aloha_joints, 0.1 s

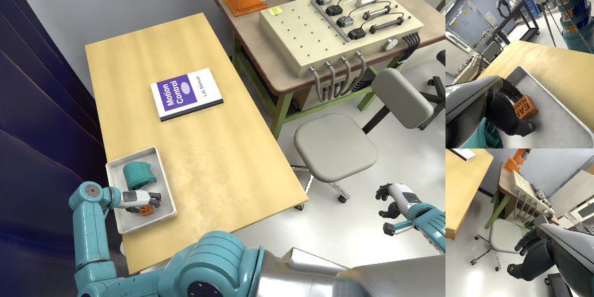R joints 31 32 -43 139 16 -101 48, 400 -132 888, 0 0 -100, 99 17 0, 31, tips 15 24 124, 21 70 125, 4 70 125. L joints -36 38 54 85 93 -87 -97, 166 563 770, 0 1 -100, -64 77 1, 54, tips 15 -12 125, 21 -82 126, 4 -82 126. Torso joints 284. Base. Camera 76 216 1616, 41 19 -89, 35 -93 -3
[-0.632, 0.670, 0.934, 1.482, 1.623, -1.517, -1.687, 0.57, 0.015, -0.012, 0.125, 0.021, -0.082, 0.126, 0.004, -0.082, 0.126, 0.550, 0.565, -0.758, 2.419, 0.285, -1.759, 0.829, 0.33, 0.015, 0.024, 0.124, 0.021, 0.070, 0.125, 0.004, 0.070, 0.125, 0.284, 0.000, 0.000, 0.000]

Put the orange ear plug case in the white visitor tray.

[-0.636, 0.670, 0.939, 1.488, 1.625, -1.520, -1.682, 0.57, 0.015, -0.011, 0.125, 0.021, -0.082, 0.126, 0.004, -0.082, 0.126, 0.550, 0.565, -0.758, 2.419, 0.285, -1.759, 0.829, 0.32, 0.015, 0.024, 0.125, 0.021, 0.069, 0.126, 0.004, 0.070, 0.125, 0.284, 0.000, 0.000, 0.000]
